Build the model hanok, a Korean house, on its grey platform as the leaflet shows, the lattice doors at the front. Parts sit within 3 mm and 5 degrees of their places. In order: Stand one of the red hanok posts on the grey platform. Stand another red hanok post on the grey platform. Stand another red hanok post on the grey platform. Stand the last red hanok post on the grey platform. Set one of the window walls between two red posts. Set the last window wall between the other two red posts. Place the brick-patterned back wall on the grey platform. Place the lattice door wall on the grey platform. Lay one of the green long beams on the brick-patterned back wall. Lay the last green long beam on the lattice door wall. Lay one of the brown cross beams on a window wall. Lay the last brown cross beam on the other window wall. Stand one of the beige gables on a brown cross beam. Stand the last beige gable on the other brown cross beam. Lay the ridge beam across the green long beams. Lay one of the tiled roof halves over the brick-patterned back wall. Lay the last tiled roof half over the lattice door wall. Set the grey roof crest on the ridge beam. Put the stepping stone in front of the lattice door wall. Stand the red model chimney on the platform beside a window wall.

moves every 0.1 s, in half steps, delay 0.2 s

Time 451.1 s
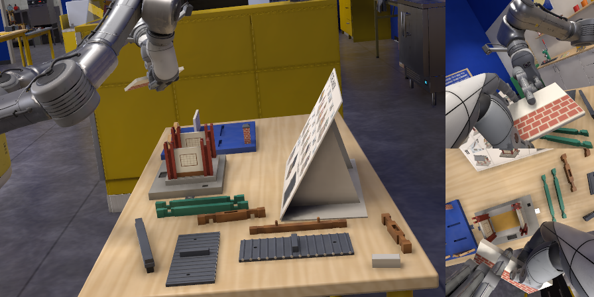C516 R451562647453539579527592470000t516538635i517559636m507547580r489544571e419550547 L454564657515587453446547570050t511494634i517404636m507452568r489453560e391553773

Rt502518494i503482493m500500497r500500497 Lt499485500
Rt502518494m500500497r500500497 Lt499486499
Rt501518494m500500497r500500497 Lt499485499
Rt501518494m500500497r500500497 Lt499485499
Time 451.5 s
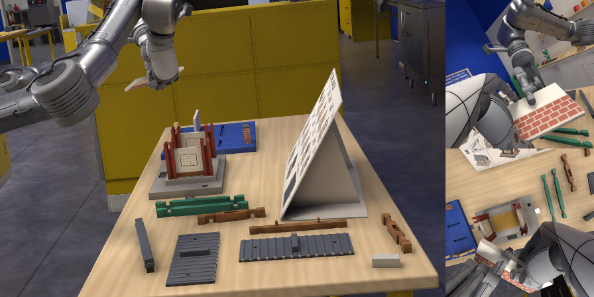C516 R451562647453539579527592470000t517540634i518558636m507547576r489544567e419550547 L454564657515587453446547570050t511494634i517404636m507452568r489453560e391553773

Rt501518494m500500497r500501497 Lt499486500
Rt501518494m500500497r500501497 Lt499486500
Rt501518493m500500497r500501497 Lt499486500
Rt503525489i505475488m500501497r500501498 Lt500492500i500508500
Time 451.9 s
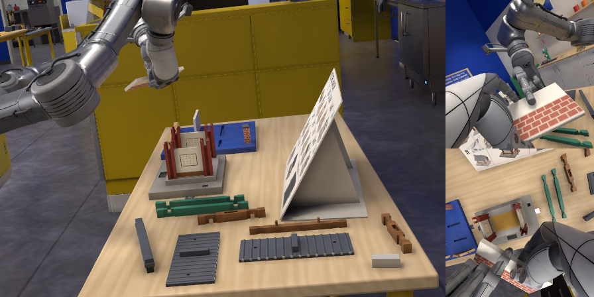C516 R451562647453539579527592470000t517540635i518558636m507547572r489544563e419550547 L454564657515587453446547570050t511494634i517404636m507452568r489453560e391553773

Rt503530486i506470484 Lt500499500i500501500
Rt503531486i506469484m500501498r500502499 Lt500501500i500499500
Rt503531486
Rt503531486 Lt500501500i500499500
Rt503531486 Lt500501500
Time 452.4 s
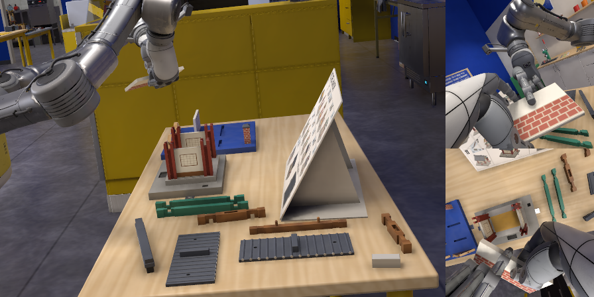C516 R451562647453539579527592470000t517540634i518558636m507548568r489546561e419550547 L454564657515587453446547570052t511495634i517403636m507452568r489453560e391553773

Rt503531486 L498498499501500498500t499504500i500496500
Rt503531486 Lt499508500i500492500m500501505r500502505
Rt503531486 Lt499510500i500490500m500501506r500503507
Rt503531486 L496498498i500494500m500500506r500503507
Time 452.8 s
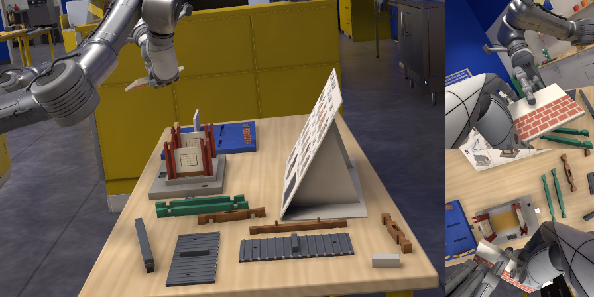C516 R451562647453539579527592470000t517540634i518558636m507549568r489547560e419550547 L454564657516587453446547570056t511498634i517399636m507452568r489453560e391553773

Rt503531486 Lm500500507r500501505
Rt503531486 Lm500500506r500500504
Rt503531486 Lr500500503
Rt503531486 Li499500500m500500502
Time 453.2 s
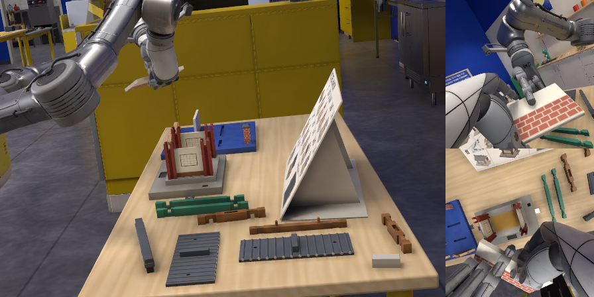C516 R451562647453539579527592470000t517540634i518558636m507549568r489547560e419550547 L454564657516587453446547570068t509507634i517391635m507453577r489456569e391553773

Rt503531486
Rt503531486
Rt503531486 L496492503
Rt503531486 L494478511
Rt503531486 L490460519
Rt503531486 L485442528
